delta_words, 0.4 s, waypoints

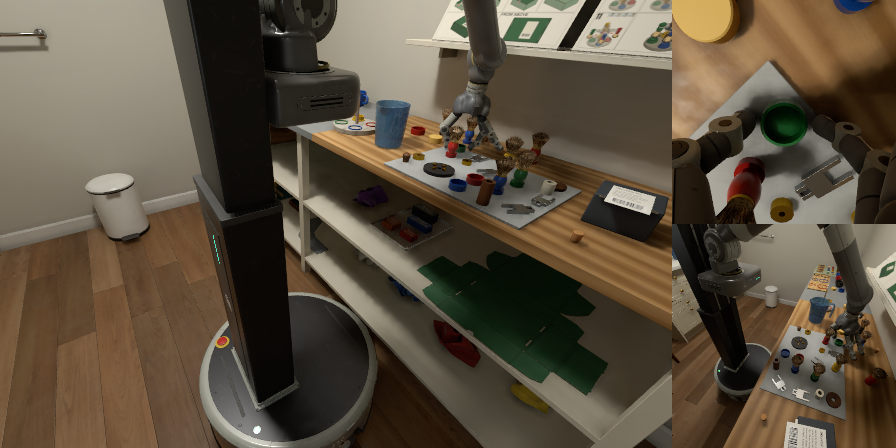R 447 341 1058, 2 99 13, 99 0 -16, 55, tips 0 -40 175, 30 119 162, 0 38 178, -30 123 159. Base. Camera 1226, 2 55 84, 100 -3 0

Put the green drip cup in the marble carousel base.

R right 0 tipaway 0 close 9t500503500i500506494m500495500r500502498 B500500500
